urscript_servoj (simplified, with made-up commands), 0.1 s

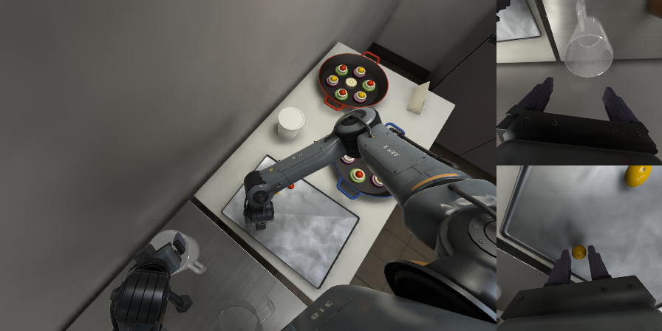R joints 51 32 -103 102 -61 -39 -2, 282 -128 1036, 0 0 -100, -42 -91 0, 34. L joints -19 -9 -7 144 -49 -105 46, 335 144 1291, 42 0 -91, 0 100 0, 94. Torso joints 786. Base. Head -35 69. Camera 206 -32 1894, 30 -21 -93, -57 -82 0
right: servoj([0.8832, 0.5564, -1.7890, 1.7780, -1.0716, -0.6792, -0.0298])
right: rq_move(163)
left: servoj([-0.3326, -0.1597, -0.1241, 2.5086, -0.8478, -1.8407, 0.8104])
left: rq_move(0)
set_torso([0.786])
set_base([0.000, 0.000, 0.0000])
set_head([-0.6120, 1.1964])

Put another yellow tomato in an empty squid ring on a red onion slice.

right: servoj([0.8731, 0.5560, -1.7960, 1.7636, -1.0431, -0.6884, -0.0538])
right: rq_move(174)
set_base([0.000, 0.000, -0.0003])
set_head([-0.6100, 1.1964])
